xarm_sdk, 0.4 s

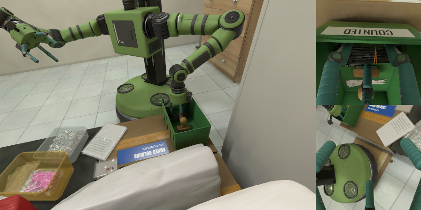R 493 -75 655, -13 76 -63, 99 13 -4, 102. L 235 379 313, 0 0 -100, -97 26 0, 56. Camera 740 648 834, -62 -48 -62, -55 83 -10
right.set_servo_cartesian([492.7, -74.8, 655.2, -176.3, -50.6, 94.9])
right.set_gripper_position(849)
left.set_servo_cartesian([234.6, 378.6, 312.6, 179.8, 0.0, -105.2])
left.set_gripper_position(463)

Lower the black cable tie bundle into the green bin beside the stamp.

right.set_servo_cartesian([492.7, -74.8, 655.1, -176.2, -50.6, 94.9])
left.set_servo_cartesian([234.1, 377.9, 286.0, 179.9, 0.0, -105.2])
left.set_gripper_position(385)
